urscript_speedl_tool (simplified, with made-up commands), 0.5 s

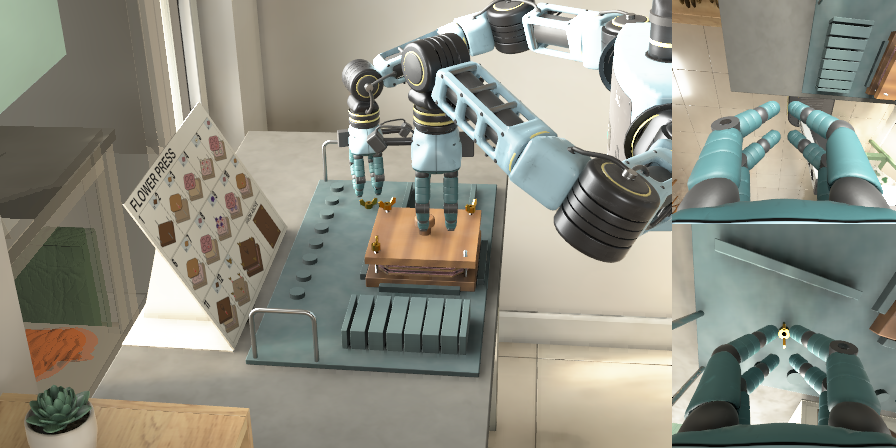R 12 970 1983, 0 100 0, 14 0 -99, 11, tips 19 -13 131, 19 13 131, -19 14 131, -19 -13 131. L 102 712 1350, 0 100 0, 9 0 100, 8, tips 19 12 131, 19 -12 131, -19 -12 131, -19 12 131. Base. Camera 1028, -2 47 88, 100 5 0

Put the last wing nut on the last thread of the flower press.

right: speedl(in_tool([0.000, -0.002, 0.035, 0.00, 0.00, 0.00]), a=5)
right: rq_move(233)
right: set_thumb([0.000, 0.000, 0.000])
right: set_index([0.000, 0.000, 0.000])
right: set_middle([0.000, 0.000, 0.000])
right: set_ring([0.000, 0.000, 0.000])
left: speedl(in_tool([0.000, 0.000, 0.000, 0.00, 0.00, 0.00]), a=5)
left: rq_move(238)
left: set_thumb([0.000, 0.000, 0.000])
left: set_index([0.000, 0.000, 0.000])
left: set_middle([0.000, 0.000, 0.000])
left: set_ring([0.000, 0.000, 0.000])
set_base([0.000, 0.000, 0.000])
